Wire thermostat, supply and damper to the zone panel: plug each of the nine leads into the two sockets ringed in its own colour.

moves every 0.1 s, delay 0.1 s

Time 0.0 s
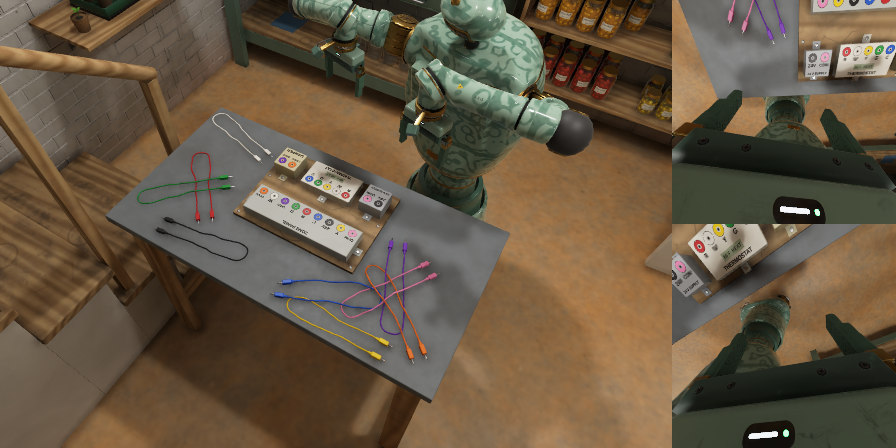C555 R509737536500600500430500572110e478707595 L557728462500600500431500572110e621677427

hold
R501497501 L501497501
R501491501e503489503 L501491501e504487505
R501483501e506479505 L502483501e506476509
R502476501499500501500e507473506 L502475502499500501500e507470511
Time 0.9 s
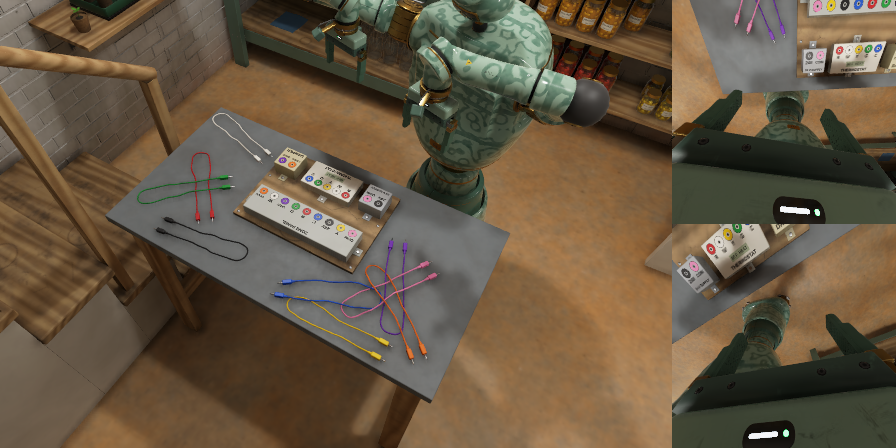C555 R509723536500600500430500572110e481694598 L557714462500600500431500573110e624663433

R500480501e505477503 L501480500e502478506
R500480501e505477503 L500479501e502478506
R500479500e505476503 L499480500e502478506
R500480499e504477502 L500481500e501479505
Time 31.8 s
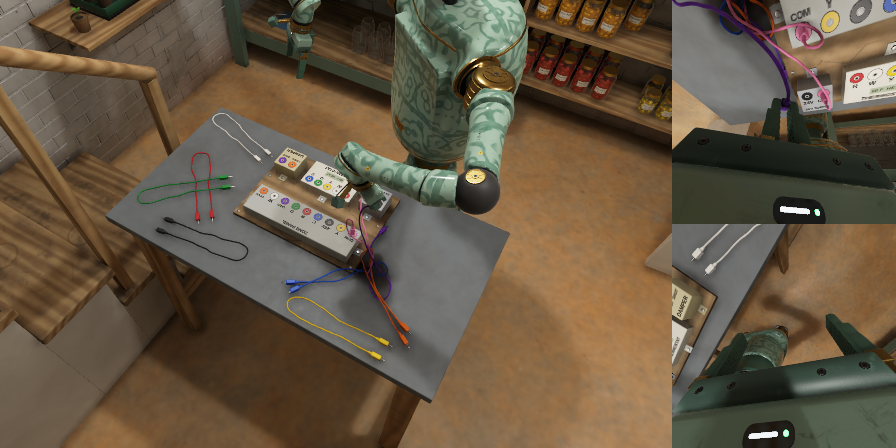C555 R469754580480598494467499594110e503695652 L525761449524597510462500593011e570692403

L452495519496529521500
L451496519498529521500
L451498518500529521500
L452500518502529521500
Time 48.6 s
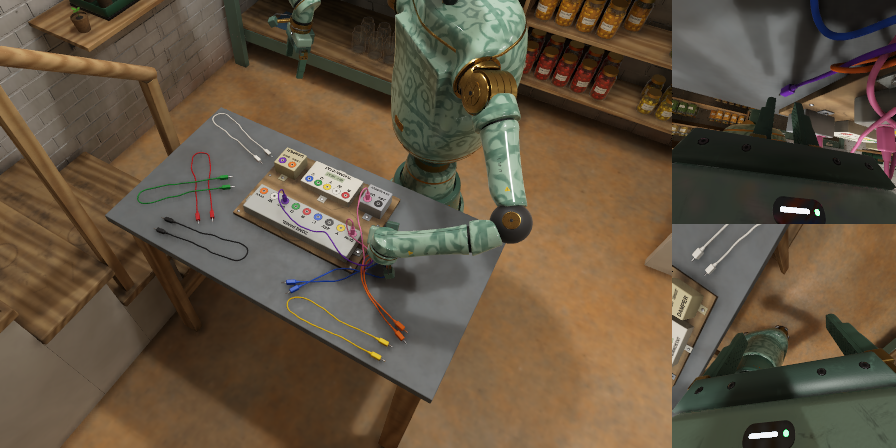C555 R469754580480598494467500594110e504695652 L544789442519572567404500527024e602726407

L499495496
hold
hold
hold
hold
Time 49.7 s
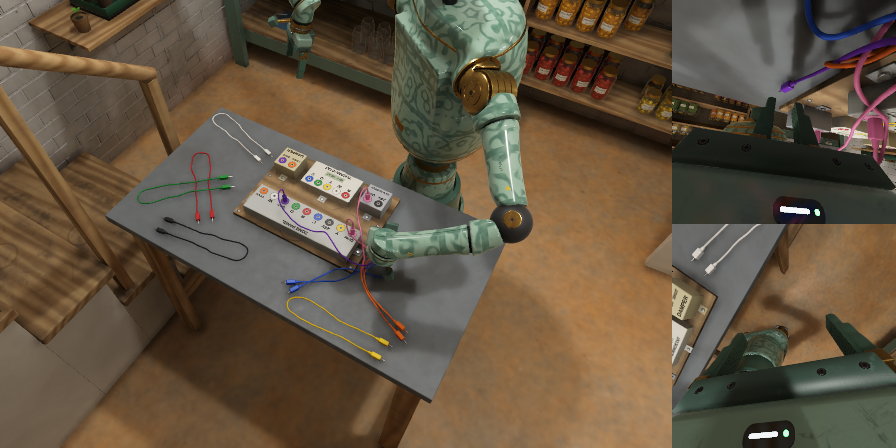C555 R469754580480598494467500594110e504695652 L543788442519572567404500527024e602726407

L503514514502502499500
L503519510503503499500
L502520506503503499500
L501516503
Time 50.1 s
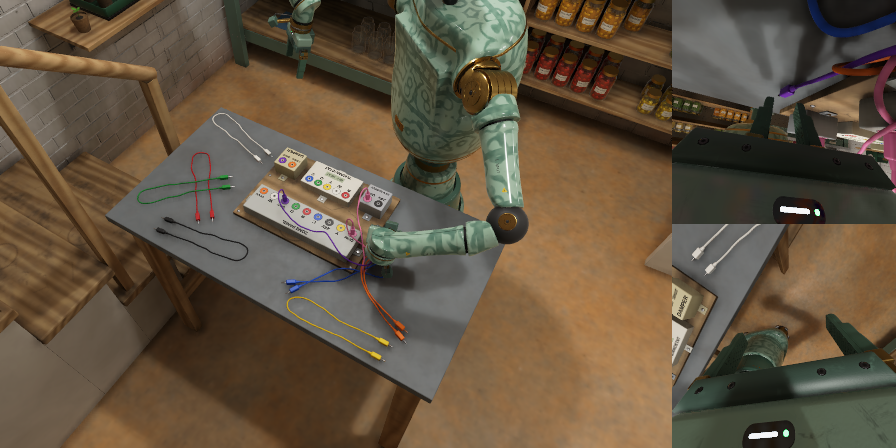C555 R469754580480598494467500594110e504695652 L545795447522569569405500530029e600732409

L501510501
L501506501500500500471
hold
hold
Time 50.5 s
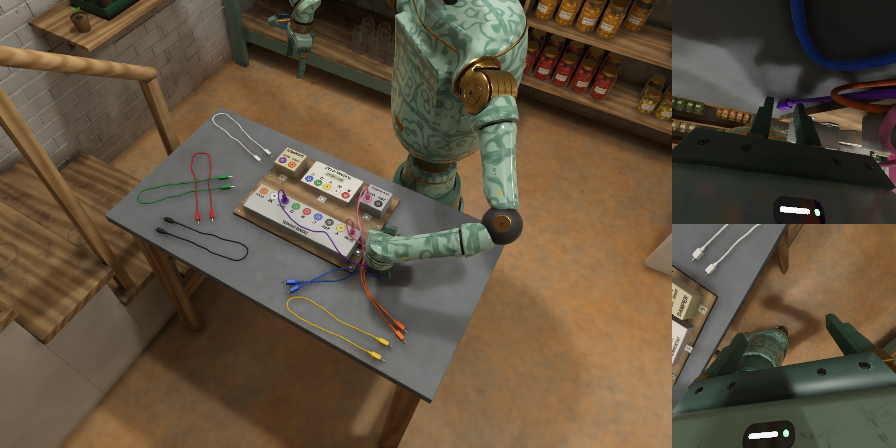C555 R470754580480598493467500594110e504695652 L544798447522568570405500531012e599733410

hold
hold
hold
L502491500
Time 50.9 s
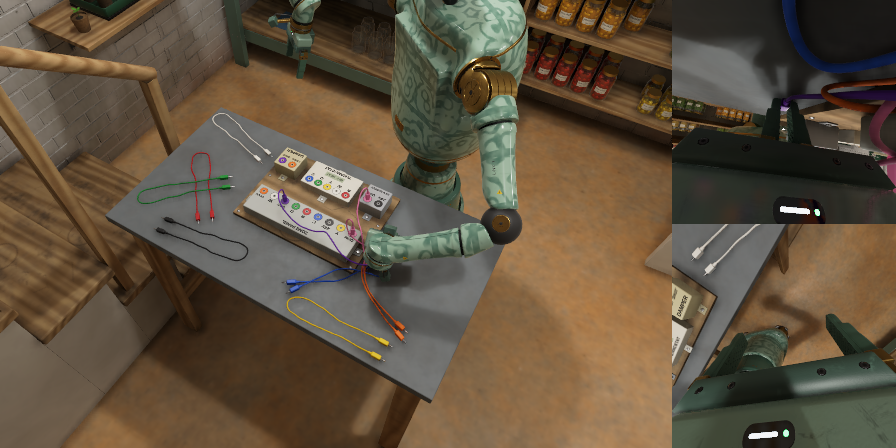C555 R469754580480598493467500594110e504695652 L544798447523568570405500531011e599733410

L502475501
L497454503497502501500e505478489
L492442506493504503500
L483444514487507505500
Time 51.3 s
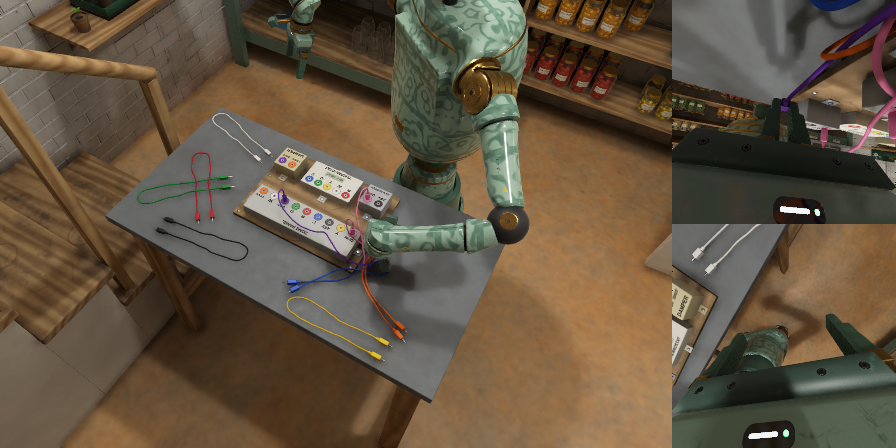C555 R469754580480598494467499594110e503695652 L544785448523571567406500533011e601728407

L473451521482509507500
L463462529479511510500
L456473534478512511500
L452482537479512512500
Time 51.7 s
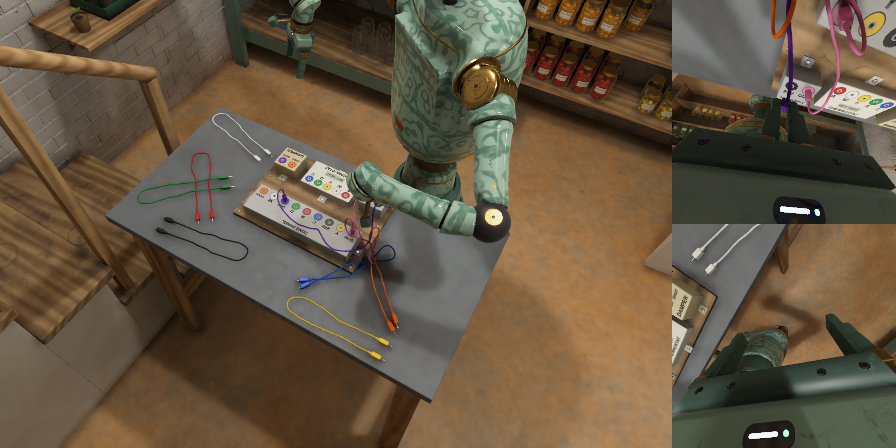C555 R469754580480598494467499594110e503695652 L531766458522588541411500546011e589723405

L450487539480511513500e426504527
L449491540481511514500e429497533
L448494540481511515500e432488537
L447496541482511516500e438484542
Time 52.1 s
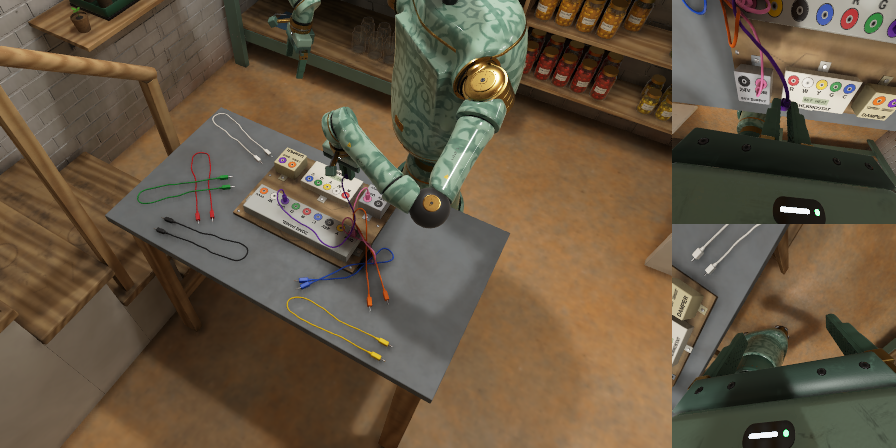C555 R469754580480598494467499594110e503695652 L507761476507600506421502562011e549722419

L447498541483511517500e446485546
L447501541483511518500e455493551
L446503541483512519500e464503556
L446506542483513521500e475514558
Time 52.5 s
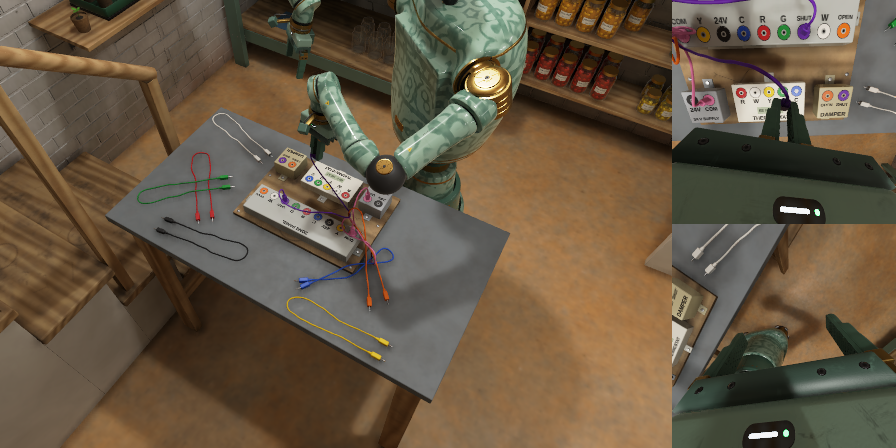C555 R469754580480598494467499594110e503695652 L484761493482596481432502574011e529718441

L448511541483514523500
L456522535483514525500
L465531527485514524500
L480532516491510516500
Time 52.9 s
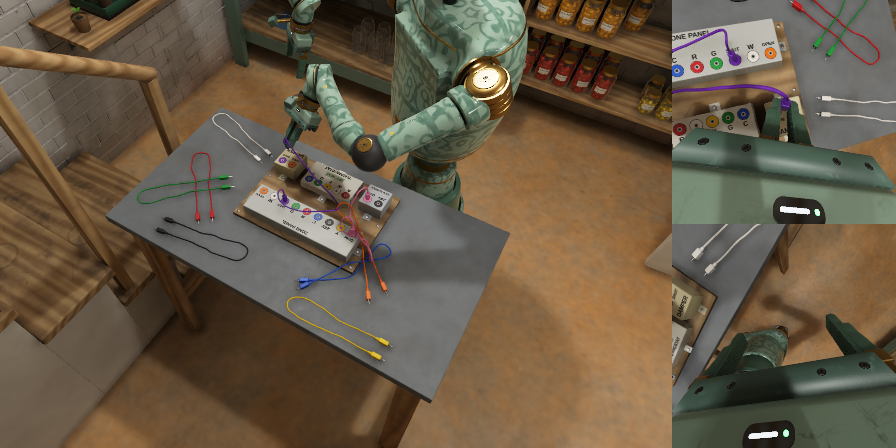C555 R469754580480598494467499594110e503695652 L466767506451580466445502584011e524725458

L493528506
L500518500
L501508499
hold
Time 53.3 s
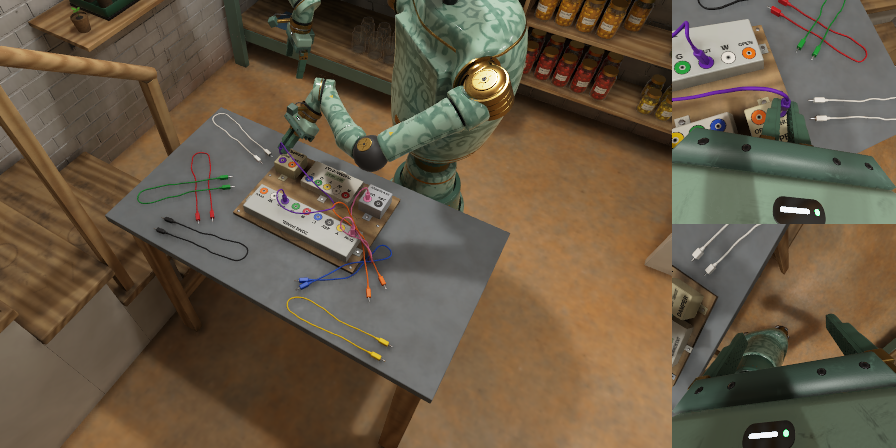C555 R469754580480598494467500594110e504695652 L462776509441573466450501587011e526730463

hold
L501500499500500500500
hold
L501503499
L501508499
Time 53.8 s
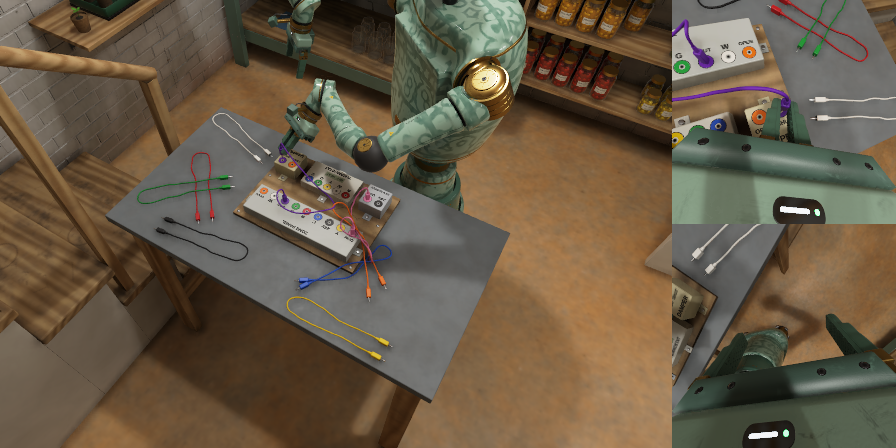C555 R469754580480598494467500594110e504695652 L462777509441573466450501587011e526731463

L501510499
L500507499
L500505500
L501506500
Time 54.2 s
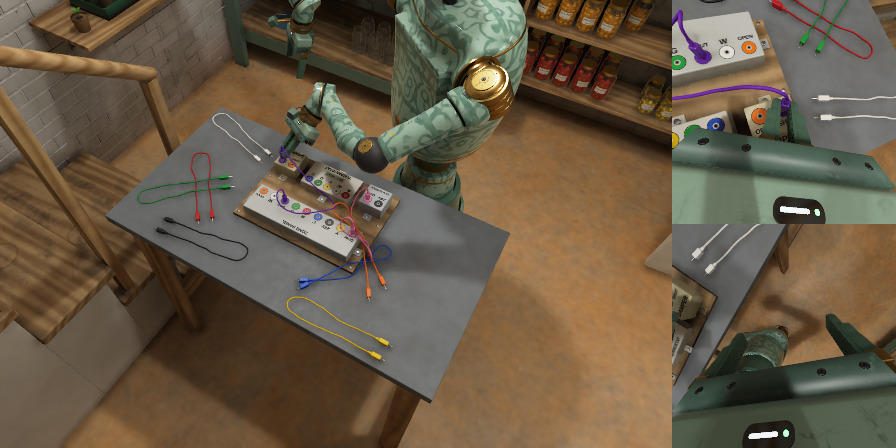C555 R469754580480598494467500594110e504695652 L462780509441573466450501587011e527732463

L501511500
L501518500500500500500
L501517500
L501513500
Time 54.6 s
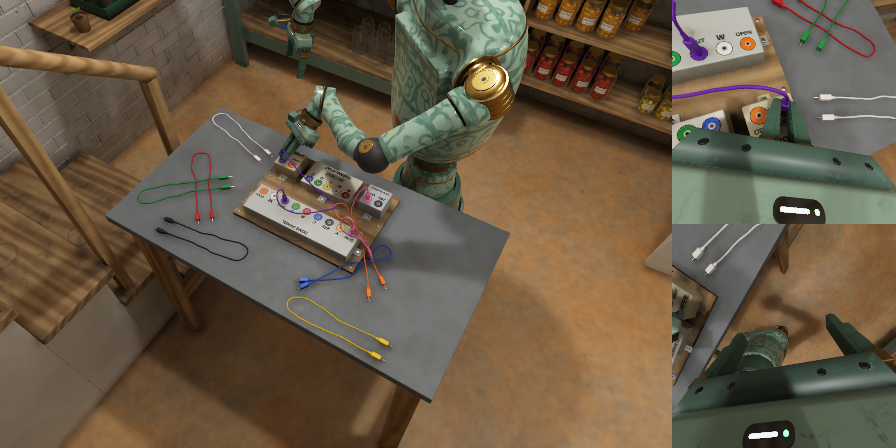C555 R470754580480598494467500594110e504695652 L462783509440572465450501587011e527733464

L501510500
L501504500
L501501500
hold
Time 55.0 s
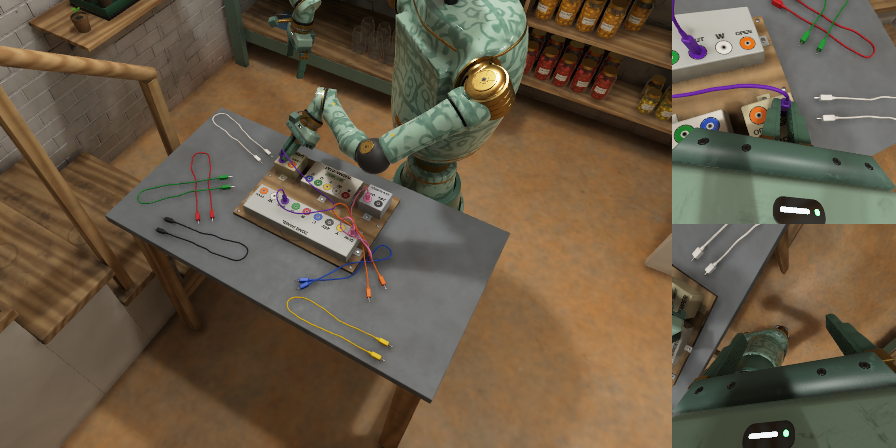C555 R469754580480598494467500594110e503695652 L462783509440572465450501587011e528734464

hold
hold
hold
L501501500500500499510
L501501500500500499509
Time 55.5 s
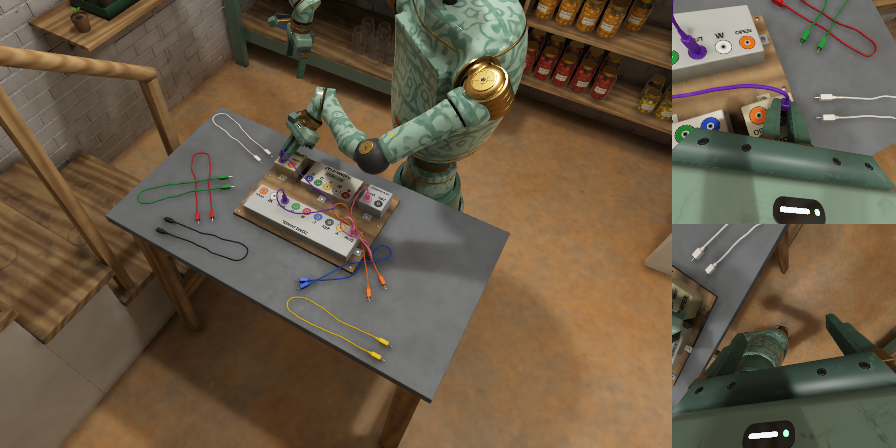C555 R469754580480598494467500594110e504695652 L462783509441572465450501587011e528734464

hold
hold
L504493502
L510481505
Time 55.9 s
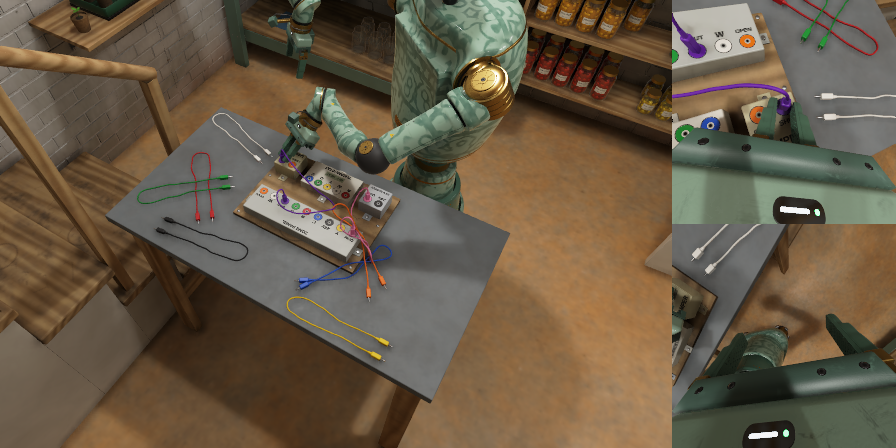C555 R469754580480598494467500594110e504695652 L462783509441573465450501587020e528734464

L517470503504496497500e499497495
L522461496509488492500e499496494
L521461483513481488500e500496490
L517470469516477486500e498486477
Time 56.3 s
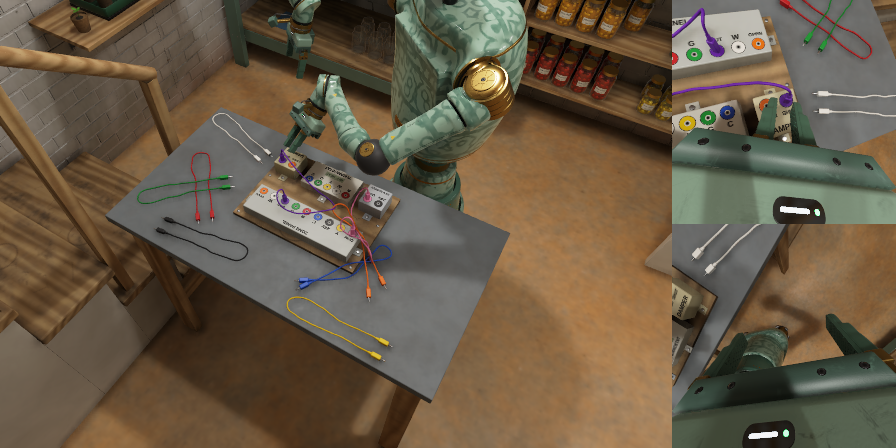C555 R469754580480598493467500594110e504695652 L470770509450580466441497581020e528732461

L513479456518475485500e496468457
L511485447519474486500e503465447
L510488441520474488497e515477446
L509491438519474490500e525489449
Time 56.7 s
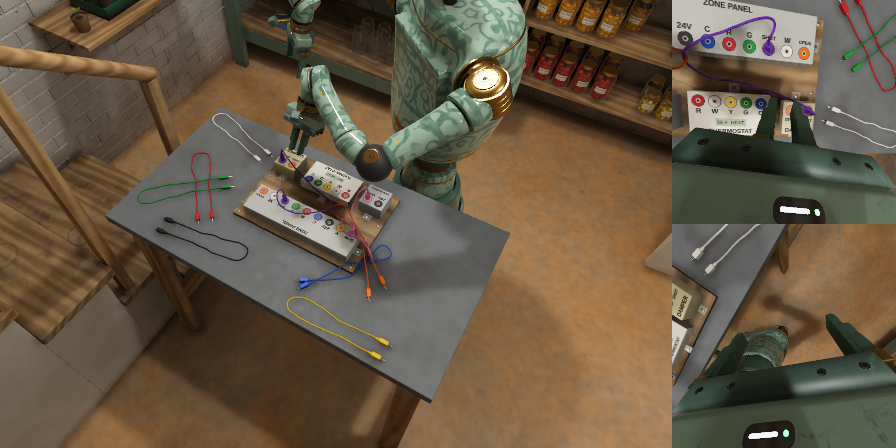C555 R469754580480598493467500594110e504695652 L475762490478595477416493554020e530721441

L508493437518475492500e530496454
L507495437518475494500e533499459
L507497438518475495500e534500463
L506498438517476497500e534501468
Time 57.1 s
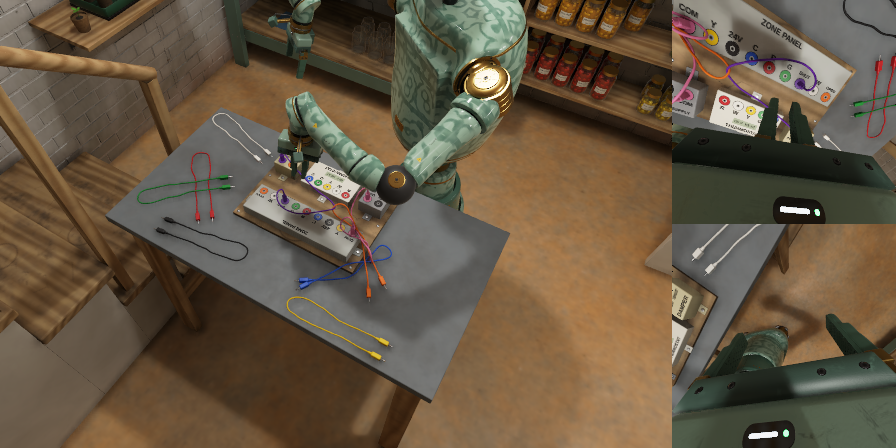C555 R469754580480598493467500594110e504695652 L479759463492600499402493518017e544721423

L506500438516476498500e534502473
L505501437516475499500e533501477
L505504438517474501500e532502481
L504506439517474503500e531504485
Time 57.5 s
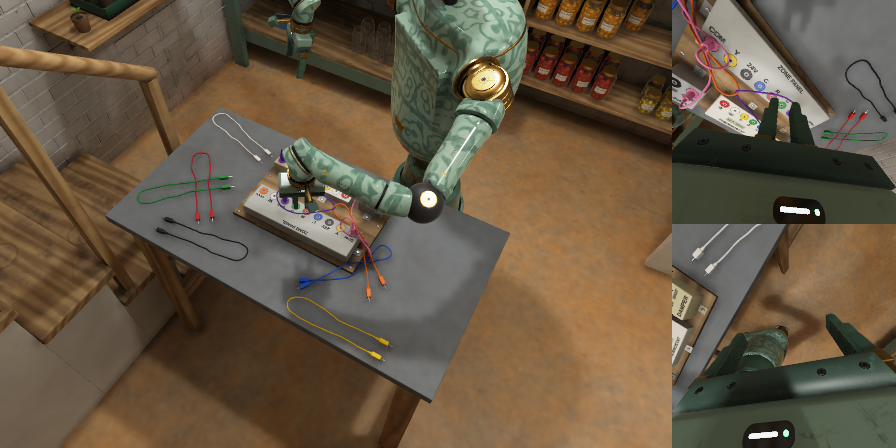C555 R469754580480598493467500594110e504695652 L481759437491597522402495480017e558721413

L504510442516473505500e529507488
L503516447516472506500
L502527457515474507500
L500541470512477507500
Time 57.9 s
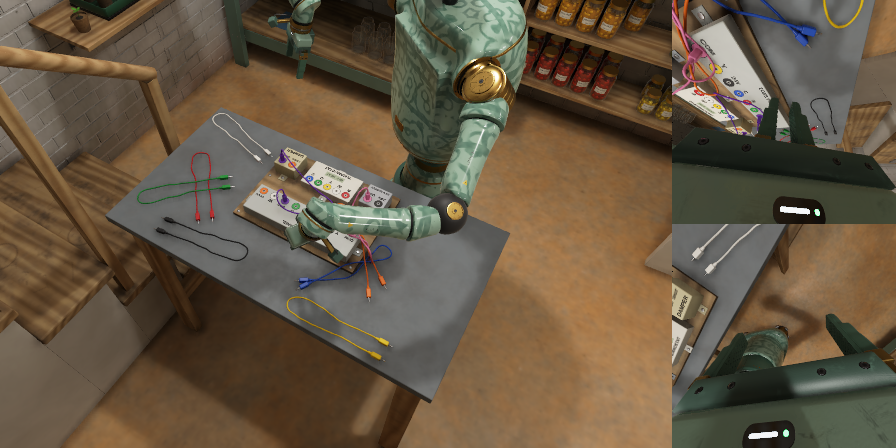C555 R469754580480598493467500594110e504695652 L483763415475590536415498447017e567724410

L498545483508484506500
L497538495503492503500
L498524501500498501500
hold
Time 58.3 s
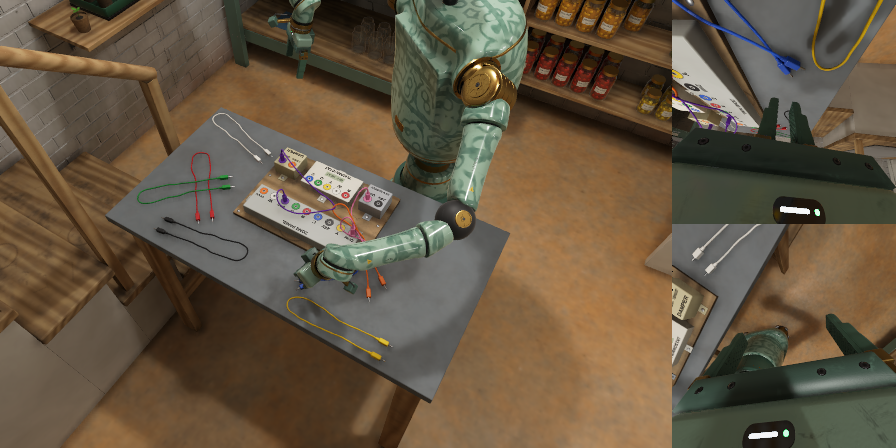C555 R469754580480598494467500594110e504695652 L482781406459582540431500428017e572732413

L500502502
hold
hold
hold
